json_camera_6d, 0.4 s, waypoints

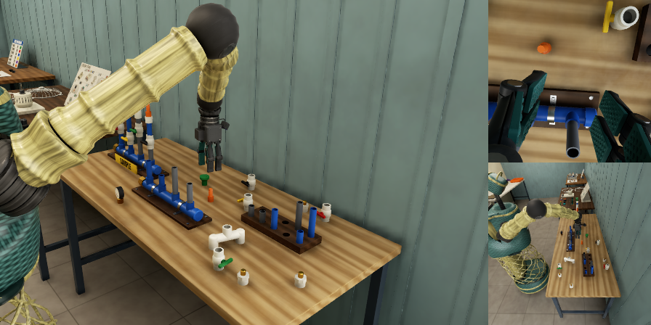R -119 3 1463, -3 93 37, 49 33 -81, 60. Base. Camera 720, 3 -93 -36
{"arm": {"position": [-0.119, 0.003, 1.463], "rotation": [0.872, -0.156, 0.464, 0.488, 0.334, -0.806], "gripper": 0.060}, "base": [0.000, 0.000, 0.000]}

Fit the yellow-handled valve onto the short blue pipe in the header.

{"arm": {"position": [0.017, 0.079, 1.499], "rotation": [0.966, -0.069, 0.247, 0.255, 0.361, -0.897], "gripper": 0.060}, "base": [0.000, 0.000, 0.000]}
